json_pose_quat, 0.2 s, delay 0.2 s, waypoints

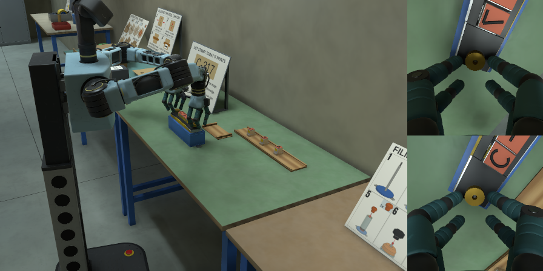R 481 44 103, 0 -1 -100, 74 67 -1, 30, tips 19 -23 131, 19 23 131, -19 23 131, -19 -23 131. L 420 258 103, 0 0 -100, -85 -53 0, 30, tips 19 23 131, 19 -24 131, -19 -23 131, -19 23 131. Base. Camera 57 -1567 826, 24 87 -42, 96 -27 0
{"right": {"position": [0.481, 0.044, 0.103], "rotation": [0.001, -0.406, -0.914, 0.004], "gripper": 0.030, "thumb": [0.019, -0.023, 0.131], "index": [0.019, 0.023, 0.131], "middle": [-0.019, 0.023, 0.131], "ring": [-0.019, -0.023, 0.131]}, "left": {"position": [0.420, 0.258, 0.103], "rotation": [0.001, -0.874, 0.486, 0.001], "gripper": 0.030, "thumb": [0.019, 0.023, 0.131], "index": [0.019, -0.024, 0.131], "middle": [-0.019, -0.023, 0.131], "ring": [-0.019, 0.023, 0.131]}, "base": [0.000, 0.000, 0.000]}

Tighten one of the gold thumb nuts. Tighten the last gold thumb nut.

{"right": {"position": [0.487, 0.061, 0.103], "rotation": [0.000, 0.117, -0.993, 0.002], "index": [0.019, 0.024, 0.131], "ring": [-0.019, -0.022, 0.131]}, "left": {"position": [0.411, 0.242, 0.102], "rotation": [0.001, -1.000, -0.016, 0.002], "index": [0.019, -0.023, 0.131]}, "base": [0.000, 0.000, 0.001]}
